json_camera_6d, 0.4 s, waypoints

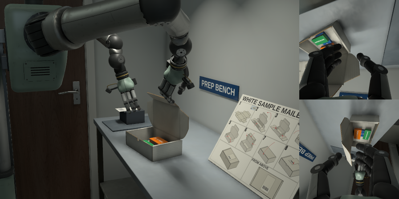R 97 -22 1230, -3 68 73, -82 40 -40, 36, tips 0 -28 145, 23 26 147, 0 26 147, -23 26 146. L -75 38 1490, 32 93 16, -3 -16 99, 39, tips 0 29 145, 23 -28 147, 0 -27 146, -23 -28 146. Base. Camera 1391, 0 -98 -21
{"right": {"position": [0.097, -0.022, 1.230], "rotation": [0.566, 0.614, -0.551, -0.824, 0.397, -0.404], "gripper": 0.036, "thumb": [0.000, -0.028, 0.145], "index": [0.023, 0.026, 0.147], "middle": [0.000, 0.026, 0.147], "ring": [-0.023, 0.026, 0.146]}, "left": {"position": [-0.075, 0.038, 1.490], "rotation": [-0.946, 0.324, 0.023, -0.030, -0.159, 0.987], "gripper": 0.039, "thumb": [0.000, 0.029, 0.145], "index": [0.023, -0.028, 0.147], "middle": [0.000, -0.027, 0.146], "ring": [-0.023, -0.028, 0.146]}, "base": [0.000, 0.000, 0.000]}

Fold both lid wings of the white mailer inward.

{"right": {"position": [0.144, 0.016, 1.222], "rotation": [0.476, 0.653, -0.588, -0.860, 0.209, -0.465], "gripper": 0.040, "thumb": [0.000, -0.030, 0.145], "index": [0.023, 0.028, 0.147], "middle": [0.000, 0.028, 0.147], "ring": [-0.023, 0.028, 0.146]}, "left": {"position": [-0.050, -0.010, 1.527], "rotation": [-0.689, 0.331, 0.644, 0.633, -0.157, 0.758], "gripper": 0.040, "thumb": [0.000, 0.030, 0.145], "index": [0.023, -0.028, 0.147], "middle": [0.000, -0.028, 0.146], "ring": [-0.023, -0.028, 0.146]}, "base": [0.000, 0.000, 0.000]}
